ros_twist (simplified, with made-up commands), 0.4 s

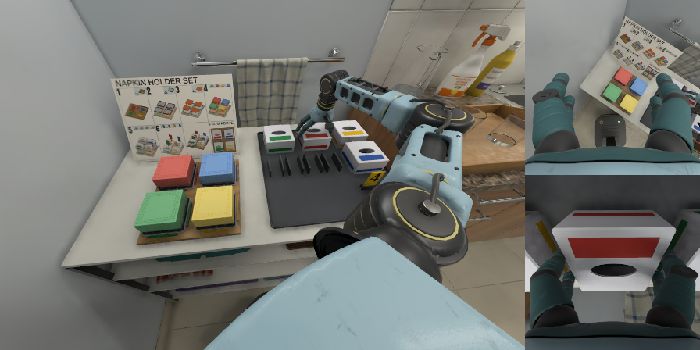R 440 -638 62, 18 -13 -97, 58 82 0, 112, tips 18 -66 130, 19 70 129, -19 68 130, -19 -65 130. L 445 30 611, 64 -7 -77, -4 -100 6, 112, tips 19 66 131, 19 -66 131, -19 -66 131, -19 66 131. Base. Head -41 49. Camera 110 -54 503, 49 -43 -75, -66 -75 0

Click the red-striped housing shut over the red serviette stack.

right_twist: {linear: {x: 0.000, y: 0.001, z: 0.006}, angular: {x: 0.00, y: 0.00, z: 0.00}}
right_gripper: {position: 0.101}
right_thumb: {thumb_x: 0.000, thumb_y: 0.082, thumb_z: 0.011}
right_index: {index_x: 0.000, index_y: -0.122, index_z: 0.010}
right_middle: {middle_x: 0.000, middle_y: -0.113, middle_z: 0.008}
right_ring: {ring_x: 0.000, ring_y: 0.116, ring_z: 0.006}
left_twist: {linear: {x: 0.000, y: 0.000, z: 0.000}, angular: {x: 0.00, y: 0.00, z: 0.00}}
left_gripper: {position: 0.112}
left_thumb: {thumb_x: 0.000, thumb_y: 0.000, thumb_z: 0.000}
left_index: {index_x: 0.000, index_y: 0.000, index_z: 0.000}
left_middle: {middle_x: 0.000, middle_y: 0.000, middle_z: 0.000}
left_ring: {ring_x: 0.000, ring_y: 0.000, ring_z: 0.000}
cmd_vel: {linear: {x: 0.000, y: 0.000}, angular: {z: 0.000}}
head: {pan: 0.00, tilt: 0.00}
